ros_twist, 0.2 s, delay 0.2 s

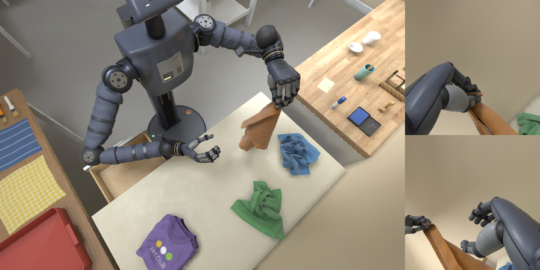R 507 -81 1144, 24 91 34, 89 -35 30, 44, tips 15 17 124, 21 76 125, 4 76 125, -13 77 121, -28 79 109. L 577 120 1311, 61 -27 -74, -67 32 -67, 0, tips 17 -39 125, 22 -51 126, 5 -49 125, -13 -47 121, -27 -49 109. Base. Camera 674 -283 1839, -29 25 -92, 63 78 2

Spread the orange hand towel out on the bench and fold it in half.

right_twist: {linear: {x: -0.004, y: 0.135, z: -0.069}, angular: {x: -0.20, y: 0.43, z: 0.19}}
right_gripper: {position: 0.044}
right_thumb: {thumb_x: 0.000, thumb_y: 0.000, thumb_z: 0.000}
right_index: {index_x: 0.000, index_y: 0.000, index_z: 0.000}
right_middle: {middle_x: 0.000, middle_y: 0.000, middle_z: 0.000}
right_ring: {ring_x: 0.000, ring_y: 0.000, ring_z: 0.000}
right_little: {little_x: 0.000, little_y: 0.000, little_z: 0.000}
left_twist: {linear: {x: 0.000, y: 0.000, z: 0.000}, angular: {x: 0.00, y: 0.00, z: 0.00}}
left_gripper: {position: 0.000}
left_thumb: {thumb_x: 0.000, thumb_y: 0.000, thumb_z: 0.000}
left_index: {index_x: 0.000, index_y: 0.000, index_z: 0.000}
left_middle: {middle_x: 0.000, middle_y: 0.000, middle_z: 0.000}
left_ring: {ring_x: 0.000, ring_y: 0.000, ring_z: 0.000}
left_little: {little_x: 0.000, little_y: 0.000, little_z: 0.000}
cmd_vel: {linear: {x: 0.000, y: 0.000}, angular: {z: 0.00}}
